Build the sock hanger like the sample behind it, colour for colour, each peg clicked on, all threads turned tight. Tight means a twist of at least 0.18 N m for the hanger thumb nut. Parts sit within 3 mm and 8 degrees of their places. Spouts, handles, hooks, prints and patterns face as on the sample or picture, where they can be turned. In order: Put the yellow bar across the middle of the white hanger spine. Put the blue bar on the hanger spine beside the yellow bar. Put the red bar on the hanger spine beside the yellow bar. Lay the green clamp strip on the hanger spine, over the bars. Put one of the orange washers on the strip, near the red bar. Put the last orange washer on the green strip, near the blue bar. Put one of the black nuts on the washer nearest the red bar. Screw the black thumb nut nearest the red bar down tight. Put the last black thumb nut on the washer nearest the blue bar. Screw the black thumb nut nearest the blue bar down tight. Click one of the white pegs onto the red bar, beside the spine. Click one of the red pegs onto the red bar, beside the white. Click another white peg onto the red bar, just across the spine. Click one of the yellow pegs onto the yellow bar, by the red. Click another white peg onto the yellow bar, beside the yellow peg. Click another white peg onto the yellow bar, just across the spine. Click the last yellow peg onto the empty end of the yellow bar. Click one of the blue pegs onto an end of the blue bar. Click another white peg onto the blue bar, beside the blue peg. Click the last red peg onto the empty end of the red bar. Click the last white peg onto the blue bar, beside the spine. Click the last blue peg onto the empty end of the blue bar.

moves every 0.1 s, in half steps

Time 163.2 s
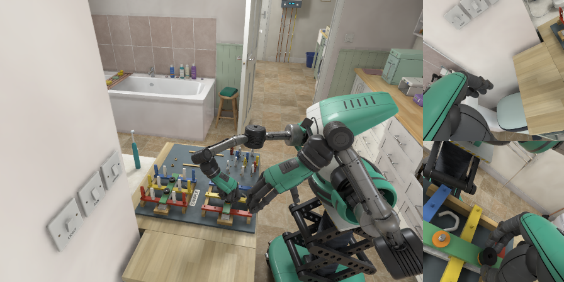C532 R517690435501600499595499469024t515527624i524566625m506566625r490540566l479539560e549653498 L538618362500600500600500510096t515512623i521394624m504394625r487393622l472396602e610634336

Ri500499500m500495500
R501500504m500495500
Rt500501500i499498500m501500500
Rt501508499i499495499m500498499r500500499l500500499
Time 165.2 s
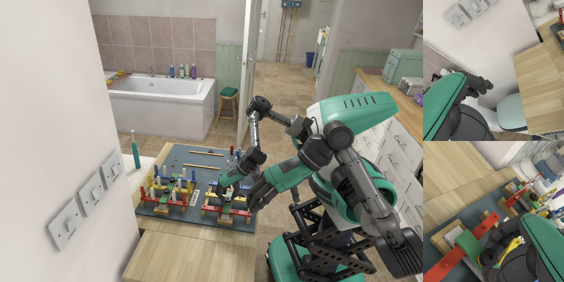C532 R517691436501600499401501489019t513528624i524563625m506562625r490541557l478541551e555630524 L538618362500600500600500510096t515512623i521394624m504394625r487393622l472396602e610634336

R501504498502610501500e497486391
R501504498502610501500
R501504498502612500500t505514497i499492498m500494498r500501499
R499504496502612500500t501505499i499497499m500498499r500501500
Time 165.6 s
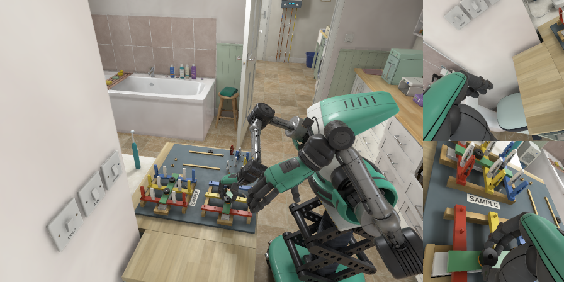C532 R517691437500600500431500572020t513528624i524563625m506562625r490542556l478541551e555630503 L538618362500600500600500510096t515512623i521394624m504394625r487393622l472396602e610634336

R499504496502604500500t500499500i500501500m500501500r500499500e498552418
R501502498502570500500t500499500m500501500r500499500
R500500500t501498500i500502500m500501500
R500496500500468500500t501498500i500502500m500502500e501480520
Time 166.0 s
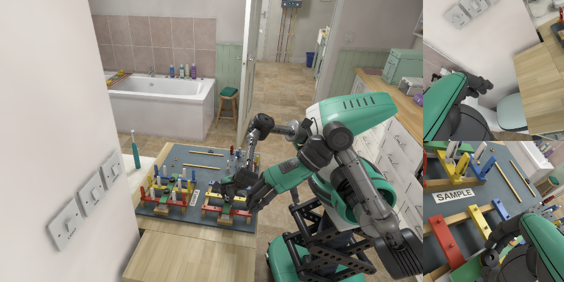C532 R517691436500600501463499593024t513525624i524565625m506565625r490542556l478541551e554637492 L538618362500600500600500510096t515512623i521394624m504394625r487393622l472396602e610634336

R502496500500416500500t501495500i500506500m500506500r500500502l500499501
R502494501500392500500t501497500m500507500r500499504l501498503e498464583
R502498500500390500500t501499500m500505500l500498505
R498500500500390500500t501501500m501502500r500499506
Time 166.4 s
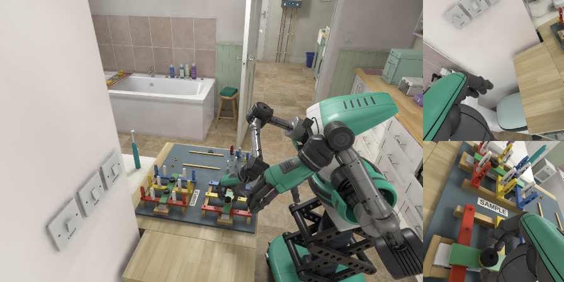C532 R517691436500600501408500540034t514522624i524570625m506571625r490541560l478539555e554631507 L538618362500600500600500510096t515512623i521394624m504394625r487393622l472396602e610634336

R498498500500390500500
R502498501500390500500t501500500m500499500r500500504l501500502
R502498501500390500500e506530596
R500500500500392500500r500500502l500500502
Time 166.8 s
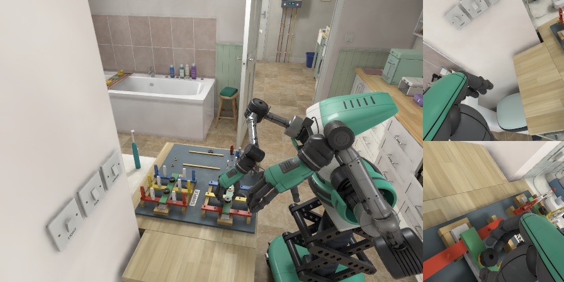C532 R518690436500600502408501460033t515523624i524570625m506571625r490540565l479539557e554635528 L538618362500600500600500510096t515512623i521394624m504394625r487393622l472396602e610634336

R498500500498394500500l500500502
R498500500498398499500e503544547
R498500500500402498500
R498500500500404498500l500500501
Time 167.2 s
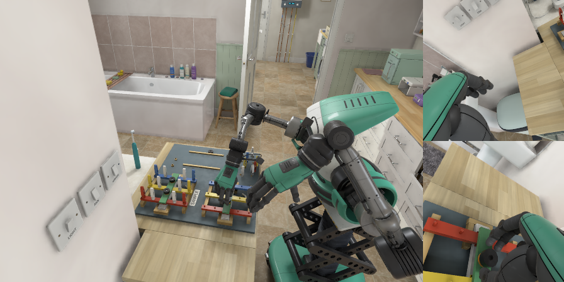C532 R518690436500600501460501408033t515523624i524570625m506571625r490540566l479539559e554644538 L538618362500600500600500510096t515512623i521394624m504394625r487393622l472396602e610633336

R498502500500404498500e485546483
R498500500500402500500
R500500498500396500500
R500500500500390500500e476528411
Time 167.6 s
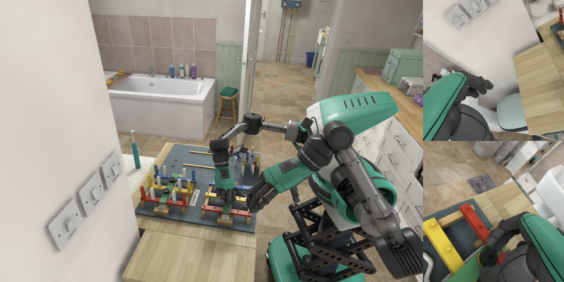C532 R518690436500600501533501405033t515523624i524570625m506571625r490540566l478539560e550654530 L538618362500600500600500510096t515512623i521394624m504394625r487393622l472396602e610634336

R500500500500388500500
R500500500500388500500t500504500i500495500m500496500
R502502500502388500500m500495500e501488364
R502500500502404500500t500504500i500494500m500495500
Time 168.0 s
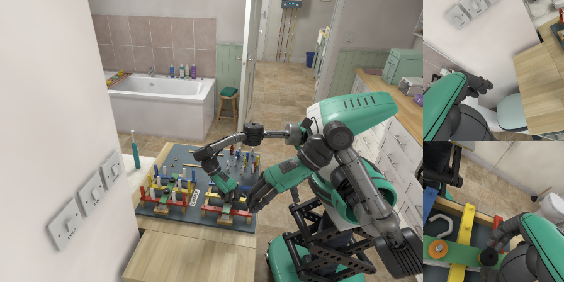C532 R517691436500600499591499459026t515526624i524566626m506567625r490540566l478539560e548655506 L538618362500600500600500510096t515512623i521394624m504394625r487393622l472396602e610634336

R502498500502448501500t500504500i500494500m500495500
R502498501502484501500t500499500i499494500m500495500
Ri499499500m500495500
Rt500501500i499497499m501500500
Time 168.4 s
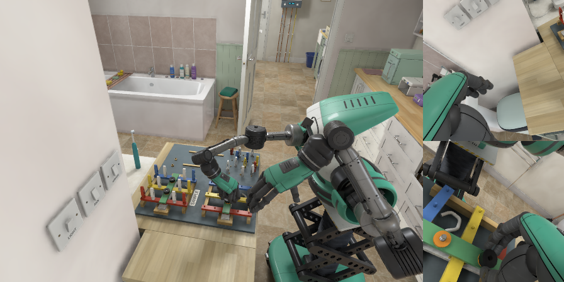C532 R518690436501600500596499472023t515524624i524563626m506562626r490540566l478539560e550654497 L538618362500600500600500510096t515512623i521394624m504394625r487393622l472396602e610634336

R498500500502518501500t501510498i499495498m500498498r500500499l500500499
R496502501502558501500t502516496i499491497m500495497r500500497l501500497e489506573
R496502501500594502500t502517496m499493497
R499502502498608500500t502517495i498489497m500492497r500500497l501501497
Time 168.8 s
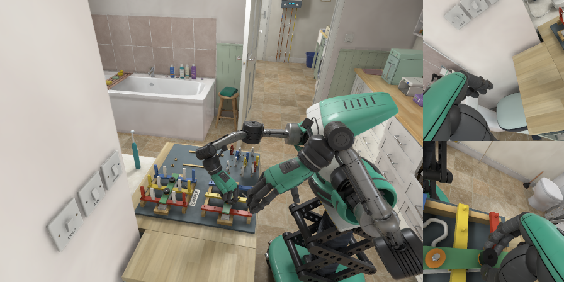C532 R518691436499600502579501439020t515528624i524563626m506562625r491540563l479539557e548655510 L538618362500600500600500510096t515512623i521394624m504394625r487393622l472396602e610634336

R499502502498610500500t502518495i498488497m500491497r500500497l501501497e510498621
R500504502498612500500t502519494i498488496
R500504502498610500500r500500497l500500498e525470593
R500504502498606500500m499491496r499500497l500500498
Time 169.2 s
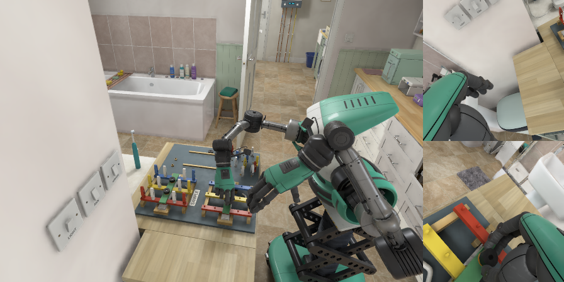C532 R518691436500600501511501401020t514528624i524562626m506562625r491540560l479540554e551652532 L538618362500600500600500510096t515512623i521394624m504394625r487393622l472396602e610634336

R500504502498602500500
R500504500498598500500t504519494r500501498l500501498e520440522
R500504500498596500500
R502504500500598500500
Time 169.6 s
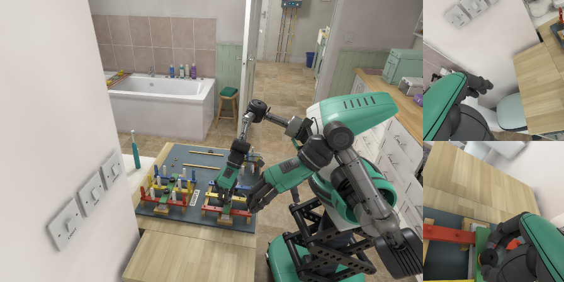C532 R517691436500600500435500424019t514528624i524562625m506562625r491541557l479541552e555640538 L538618362500600500600500510096t515512623i521394624m504394625r487393622l472396602e610634336

R502504500500602500500r499501499l500501499
R502504500500606500500e497454431
R502504500502610500500
R502504500502612500500r500501499e496468402
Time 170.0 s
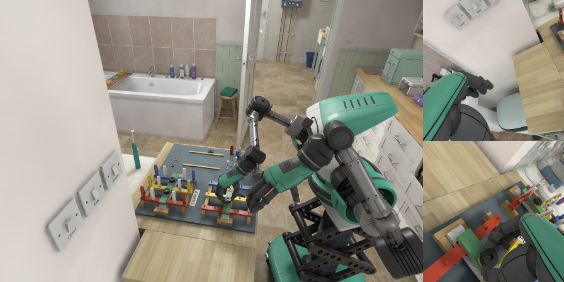C532 R517691436501600500402501482019t514528624i524562625m505562625r490541557l478542551e555631525 L538618362500600500600500510096t515512623i521394624m504394625r487393622l472396602e610634336

R502504500502610501500
R501502498502610501500
R501504498502612500500t503517495i498490497m500492497r500501500e502508392
R501504498502612500500t502508498i499495499m500496499
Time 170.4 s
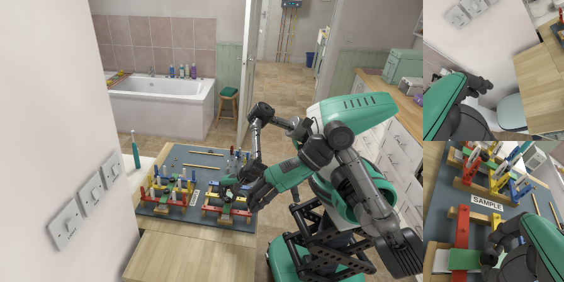C532 R517691436500600500426500567020t514528624i524562625m506562625r490542556l478542551e555629504 L538618362500600500600500510096t515512623i521394624m504394625r487393622l472396602e610634336

R501502498502608500500t500499500i500501500m500501500r500499500e495554415 Le502500500
R501502498502582500500i500501500r500499500
R502500500500544500500t501498500i500501500m500501500
R502498500500484500500t501498500i500502500m500501500e502486508
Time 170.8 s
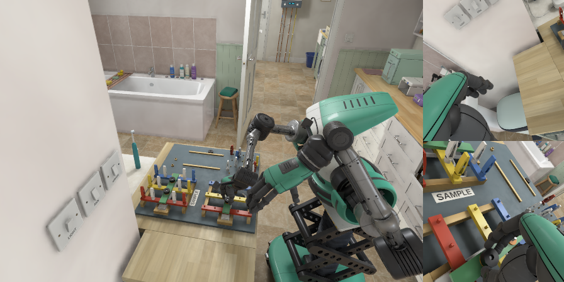C532 R517691436500600500464500593024t514525624i525565626m506565625r490542556l478542551e554637492 L538618362500600500600500510096t515512623i521394624m504394625r487393622l472396602e610634336

R502496500500428500500t501496500i500504500m500503500
R500496500500398500500i499507499m500506499r500500503l500498504
R500498500500390500500t500499501i499505500m501506500r500499504l500499503e496478592
R500498500500390502500m501503500r500499507l501498506
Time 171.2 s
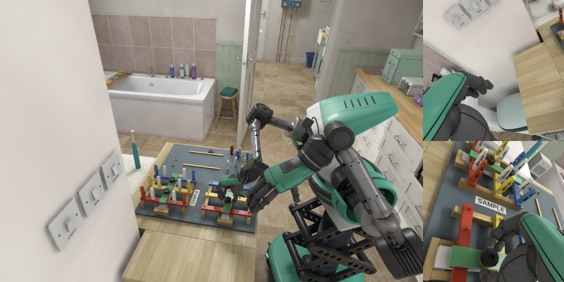C532 R517691436500600501411500545033t514522624i524571625m506571625r490541560l478540554e554632506 L538618362500600500600500510096t515512623i521394624m504394625r487393622l472396602e610634336

R500498502500390502500
R500498502500390500500t501500500r500500504l501499504
R500500502500390500500r500500502l500500502
R500500500500390500500r500500502l500500502e507536587
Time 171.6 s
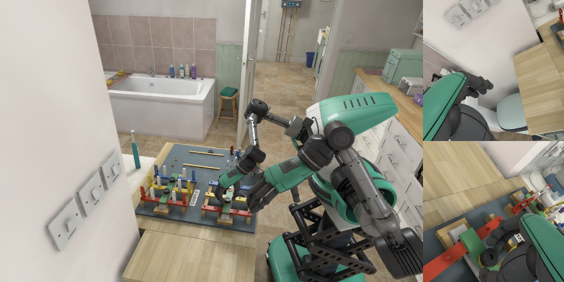C532 R518691436500600501406500465033t515523625i524571626m507571625r490541565l479539559e554635527 L538618362500600500600500510096t515512623i521394624m504394625r487393622l472396602e610634336

R500500500500392498500
R498498500498398499500
R496500501498402499500
R496500501500404498500
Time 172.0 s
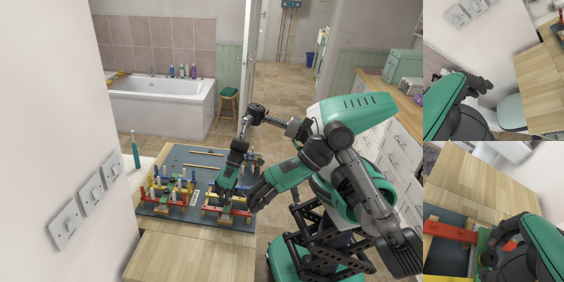C532 R518691436500600501456501410033t515523625i524571626m507571625r490541566l479539560e554645538 L538618362500600500600500510096t515512623i521394624m504394625r487393622l472396602e610634336

R498500500500404498500e488536486
R500500500500402500500
R500498498500398500500
R500502500500392500500e475532418
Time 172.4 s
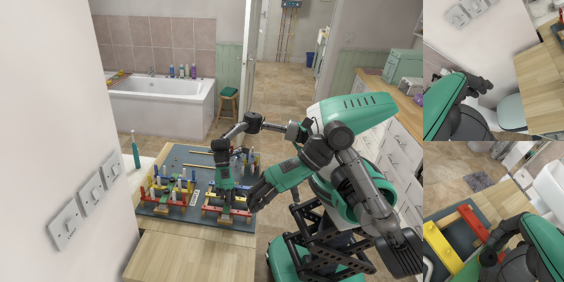C532 R518690436500600501518501402033t515523625i524571626m507571625r490541566l479539560e551653531 L538618362500600500600500510096t515512623i521394624m504394625r487393622l472396602e610634336

R500502500500388500500
R500500500500388500500t500504500i500496500m500498501
R500500500502388500500t500506500i500494500m500496501e500490368
R502500500502396500500i500494500m500495500
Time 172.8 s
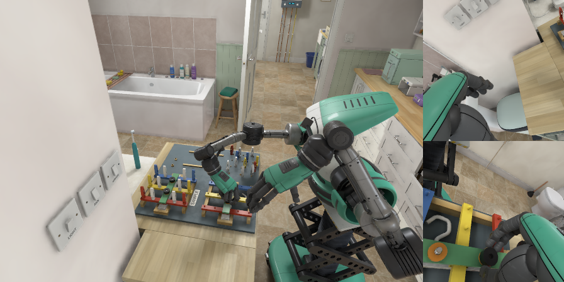C532 R517691436500600500589500455026t515527625i524567626m507568626r490541566l479539560e548655507 L538618362500600500600500510096t515512623i521394624m504394625r487393622l472396602e610634336

R504498499502434500500t500505500i500494500m500494500
Rt499500500i500494500m500494500
R500500502502496501500i500498500m500495500
Rt499504499i500497499m500499499
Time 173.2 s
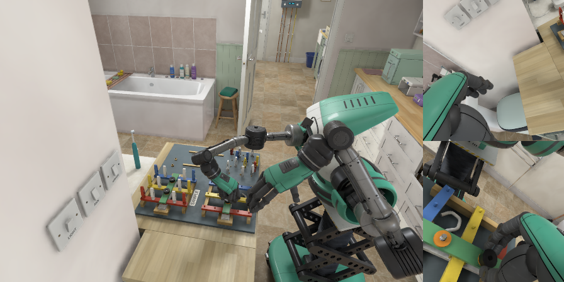C532 R518690436501600500596499473023t515525625i524563626m506563626r490541566l479539560e550654496 L538618362500600500600500510096t515512623i521394624m504394625r487393622l472396602e610634336

R498500500t500513497i499495498m500497498r500500499l500500499
Rt501519495i499491497m499494497r500500497l501500497
R500500500500500502500t501521494i498490497m499491497
Ri498489497r500500497
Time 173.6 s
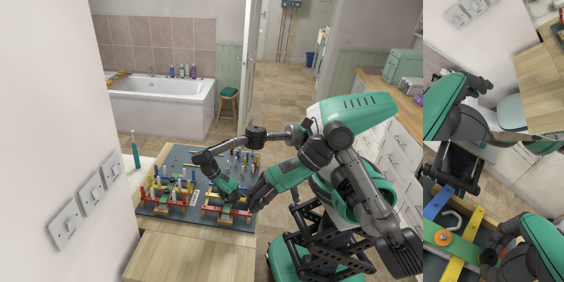C532 R518691436500600500596500473020t516528625i524563626m506562625r490540563l479539557e550654496 L538618362500600500600500510096t515512623i521394624m504394625r487393622l472396602e610634336

Rm500492497r500500497l501500497
hold
Rt501520494r500500497
Rt501521493r500500497l500500498
Ri498489496m500492496l500500498
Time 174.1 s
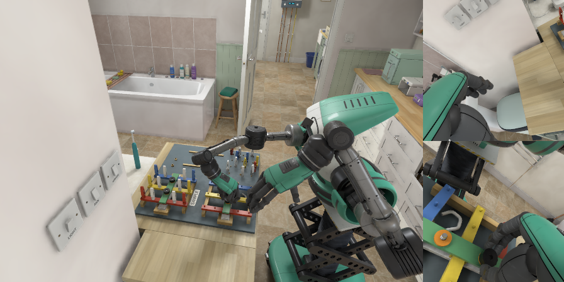C532 R518691436500600500596500473020t516528625i524563626m506562625r490540559l479539554e550654496 L538618362500600500600500510096t515512623i521394624m504394625r487393622l472396602e610634336

Rm500491496r500501498l500501498
Rt501521493i498488496
hold
Rr499501499l500501499
R500500500500524500500
R498500499500568500500e488508583
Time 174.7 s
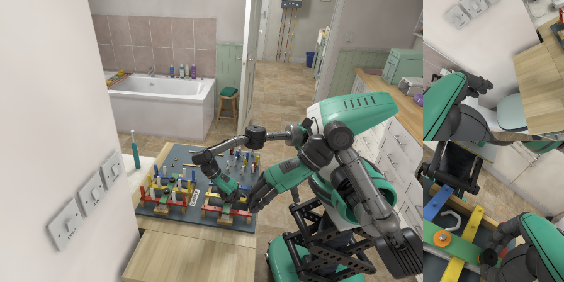C532 R518691436500600501596500471020t516528624i524563626m506562625r490541557l479541552e549654499 L538618362500600500600500510096t515512623i521394624m504394625r487393622l472396602e610634336

R498502499500598500500r500501499l500501499
R498502500498608500500e501506628
R498504500498610500500
R500504500498610500500e519484607
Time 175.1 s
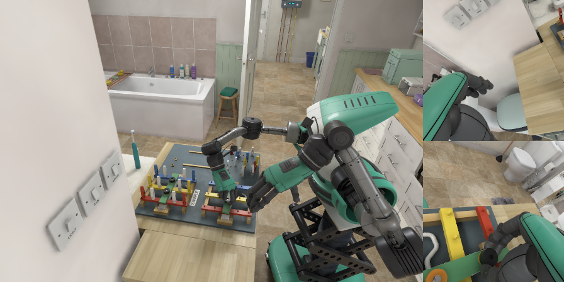C532 R518691436500600501546501411019t515528624i524563626m506562625r490542556l478542551e549655523 L538618362500600500600500510096t515512623i521394624m504394625r487393622l472396602e610633336

R500504500498594500500
R500504498498564500500
R500504498500540500500
R500504498500534500500t504522494i498490497r500501500
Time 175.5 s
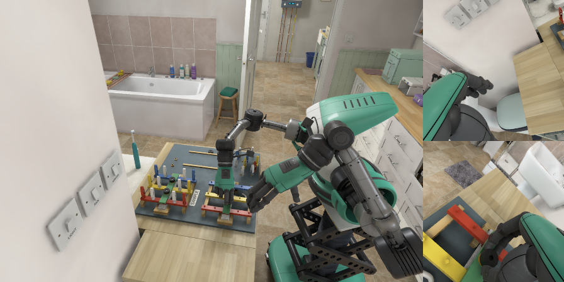C532 R518691435500600500495500400019t514527624i524561625m506562625r490542556l478542551e552651535 L538618362500600500600500510096t515512623i521394624m504394625r487393622l472396602e610634336

R500502500500532500500
R500502500500532502500e509474512
R500504500500534502500
R500504500502554500500
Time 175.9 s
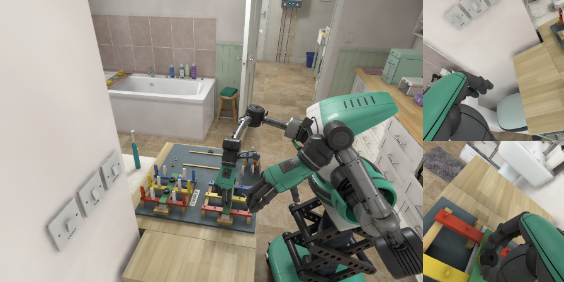C532 R518691436500600500471500404020t514527625i524562626m506562625r490543556l478542551e554646538 L538618362500600500600500510096t515512623i521394624m504394625r487393622l472396602e610633336

R500504500502578500500t505522493
R500504498500594500500
R500504498500600500500e504444460
R501504498502604500500
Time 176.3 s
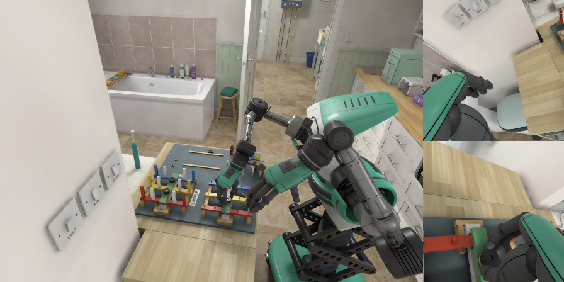C532 R517691436501600500420500441019t514528625i524562626m506562625r490543556l478542551e556636534 L538618362500600500600500510096t515512623i521394624m504394625r487393622l472396602e610634336

R501504498502608500500
R501504498502610501500e494468404
R501504498502612501500
R501504498502612500500t506522493i498489496e499490391
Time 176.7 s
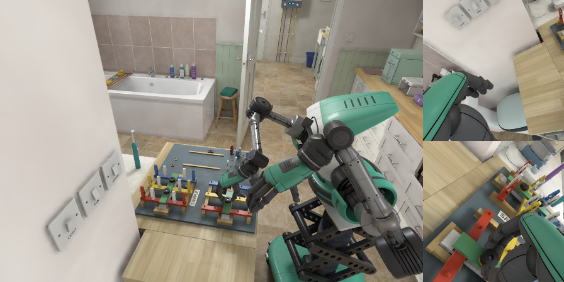C532 R517691436500600500401500517019t514528624i524562626m506563625r490543556l478542551e555629516 L538618362500600500600500510096t515512623i521394624m504394625r487393622l472396602e610633336

R501504498502610500500
R501504498502610500500t504512497i499494498m500495498
R501502498502610500500t500501500i500499500m500499500e495546408
R501502498501592498500t500499500i500501500m500501500
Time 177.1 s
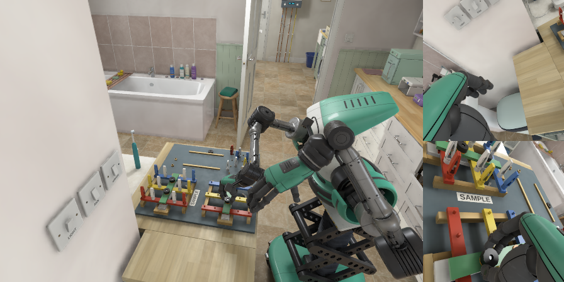C532 R517691436499600500444500583021t514528625i524563626m506564625r490543556l478542551e554634496 L538618362500600500600500510096t515512623i521394624m504394625r487393622l472396602e610634336

R501500498501556498500t500498500i500501500m500501500
R501496498502504500500t500498500i500502500m500501500
R504496499500444500500t500497500i500502500m500501500e497478538
R502496501500404500500t500495500i499508500m500505500r500499502l500499501
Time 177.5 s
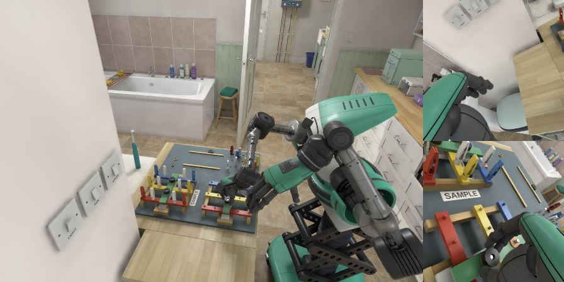C532 R517691436500600500449500586026t514525625i524566626m506567626r490543556l478542551e554635495 L538618362500600500600500510096t515512623i521394624m504394625r487393622l472396602e610634336

R500496502500390500500t501497500i499507499m500506499r500498506l500498505e498468589
R500502500500390500500i500504500m500504500r500499504l500499504
R500500500500390500500m500501500r500497504l501498504
R500500500500390500500m500499500r500498504l501499504
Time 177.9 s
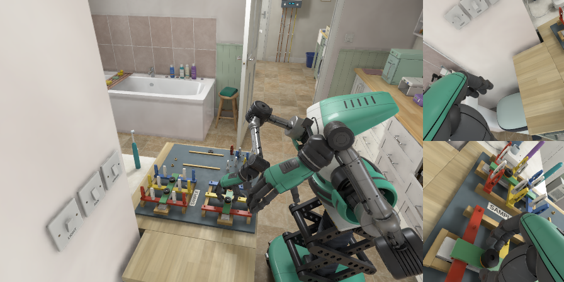C532 R517691436500600500405500532035t515522625i523572626m506572625r490542561l478540555e553632515 L538618362500600500600500510096t515512623i521394624m504394625r487393622l472396602e610634336

R500498502500390500500l501499504
R500498502500390500500
R500500502500392500500t500501500r500500502e507542577
R500500500500396500500r500501501l500500501
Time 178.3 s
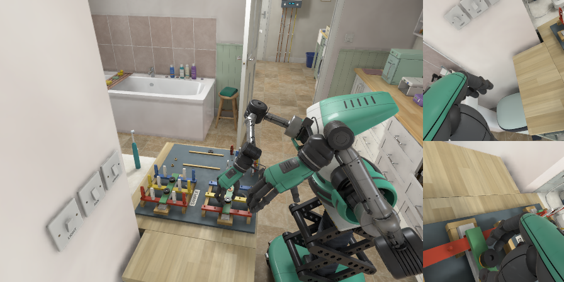C532 R518691436500600502417501444034t515522625i524571626m506571625r490539565l479539559e554639533 L538618362500600500600500510096t515512623i521394624m504394625r487393622l472396602e610634336

R498500500498400499500r500501501
R498498500498404499500
R498500500500404498500e490540492
R498500500500404498500
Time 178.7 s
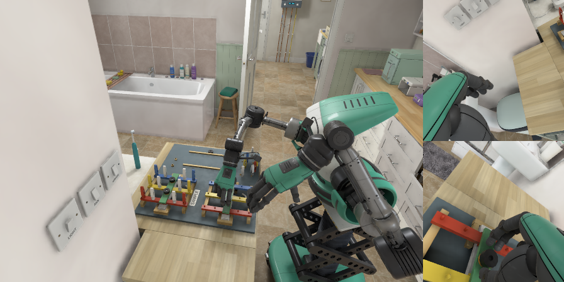C532 R518691436499600501467501406033t515523625i524571626m506571625r490540566l479539560e553649537 L538618362500600500600500510096t515512623i521394624m504394625r487393622l472396602e610634336

R498500499500400498500e479536448
R500502500500392500500
R500500500500388500500
R500500500500388500500t500502500i500497500m500499500e486506386
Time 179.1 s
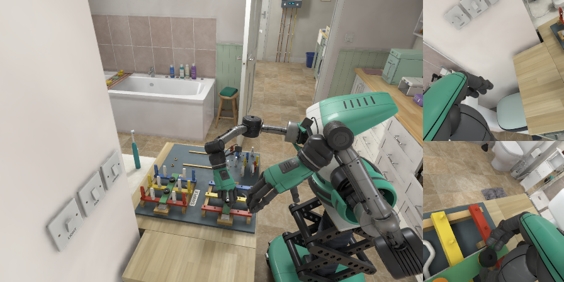C532 R517691436500600500550500414033t515523625i524571626m506571625r490540566l479539560e549656522 L538618362500600500600500510096t515512623i521394624m504394625r487393622l472396602e610634336

R502500500502388500500t500506500i500493500m500495500
R502500500502390501500
R502500500502422500500t500505500i500493499m500495500
R502498500502464500500t500500499i500493499m500495500
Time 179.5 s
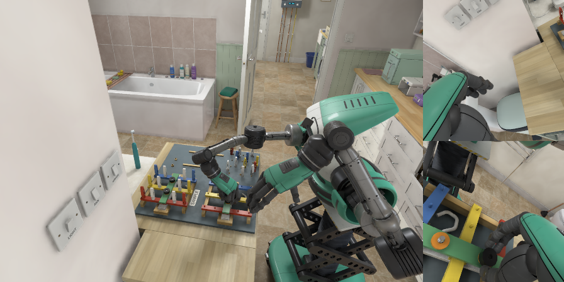C532 R518691435501600500595499469024t515526625i524565626m506566625r490540566l479539560e549654498 L538618362500600500600500510096t515512623i521394624m504394625r487393622l472396602e610634336

Rt500500499i500498499m500495500
Rm500495500
Rm500498500
Rt500508499i499495499m500498499l500500499
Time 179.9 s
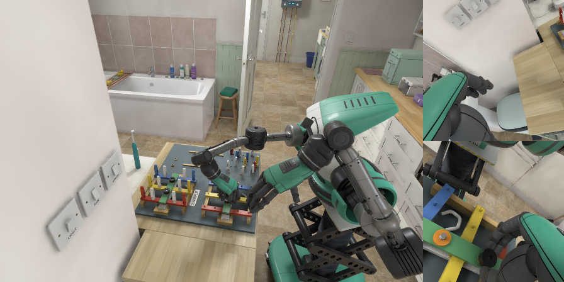C532 R518691435501600500596499473023t515525624i524564625m506562626r490540566l479539560e550654496 L538618362500600500600500510096t515512623i521394624m504394625r487393622l472396602e610634336

R499500502500514502500t501514497i499492498m500495497r500500497l500500498
R499500502500554502500t501515496i499491498m500494497l501500497e488502573
R499500502500592502500t502515496i498490498m500493497r500500497
R499502502500608500500t503516496i498489497m499492497r500500497l501501497
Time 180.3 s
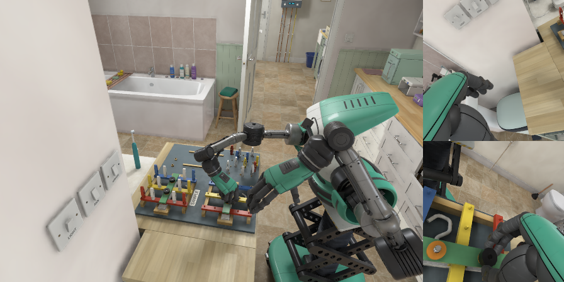C532 R517691435499600501581502441020t514528624i525563626m507562625r490540563l479539557e548655509 L538618362500600500600500510096t515512623i521394624m504394625r487393622l472396602e610634336

R499502502498612499500t504518495i498488496m499491496e509502624
R500504502498612500500t504519494i498488496r500500497l500500498
R500504502498610500500r500500497l500500498
R502502501498606500500m500492497l500500498e524460570
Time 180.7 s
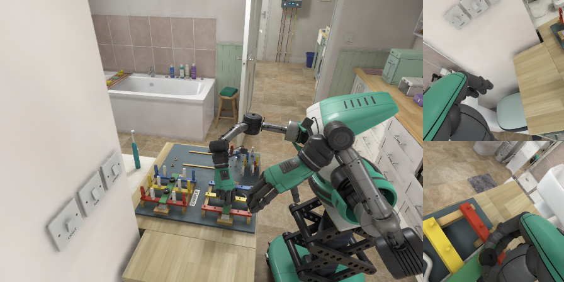C532 R517691435500600502523502403019t513527624i525562625m506561624r491540560l479539555e551653531 L538618362500600500600500510096t515512623i521394624m504394625r487393622l472396602e610634336

R502502501498602500500t505520494r499501497l500501498
R502502500498598500500
R504502499498596500500e515440500
R504502499498600500500t506520494r500501499l500501499
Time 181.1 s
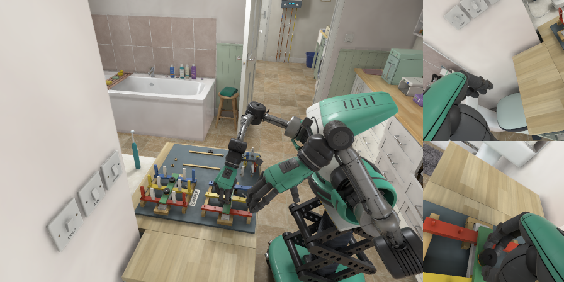C532 R517691436500600501444501417019t513527624i525562625m506561625r490541557l479540552e555641537 L538618362500600500600500510096t515512623i521394624m504394625r487393622l472396602e610634336

R501504498500604500500
R501504498500606500500e497452431
R503502495500608500500r500501499l500501499
R503502495500610500500e496466402
